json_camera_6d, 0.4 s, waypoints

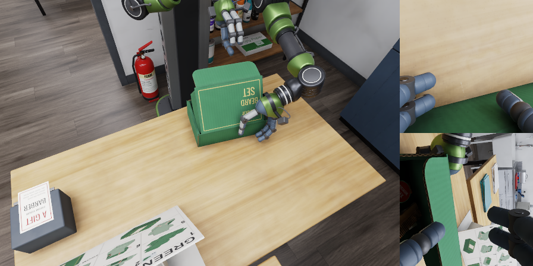R 100 -262 694, 23 96 -14, 12 -17 -98, 41, tips 0 -29 145, 12 29 146, -12 29 147. L 171 2 772, -40 74 54, -89 -19 -41, 58, tips 0 38 145, 12 -37 146, -12 -38 146. Base. Camera 1517, 1 -57 -82
{"right": {"position": [0.100, -0.262, 0.694], "rotation": [0.966, -0.209, 0.152, 0.117, -0.170, -0.978], "gripper": 0.041, "thumb": [0.000, -0.029, 0.145], "index": [0.012, 0.029, 0.146], "middle": [-0.012, 0.029, 0.147]}, "left": {"position": [0.171, 0.002, 0.772], "rotation": [0.203, 0.643, -0.738, -0.892, -0.190, -0.410], "gripper": 0.058, "thumb": [0.000, 0.038, 0.145], "index": [0.012, -0.037, 0.146], "middle": [-0.012, -0.038, 0.146]}, "base": [0.000, 0.000, 0.000]}

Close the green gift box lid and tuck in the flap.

{"right": {"position": [0.111, -0.209, 0.696], "rotation": [0.964, -0.210, 0.161, 0.152, -0.057, -0.987], "gripper": 0.040, "thumb": [0.000, -0.030, 0.145], "index": [0.012, 0.029, 0.147], "middle": [-0.012, 0.029, 0.147]}, "left": {"position": [0.171, 0.003, 0.772], "rotation": [0.195, 0.639, -0.744, -0.895, -0.194, -0.401], "gripper": 0.059, "thumb": [0.000, 0.039, 0.145], "index": [0.012, -0.038, 0.146], "middle": [-0.012, -0.037, 0.146]}, "base": [0.000, 0.000, 0.000]}
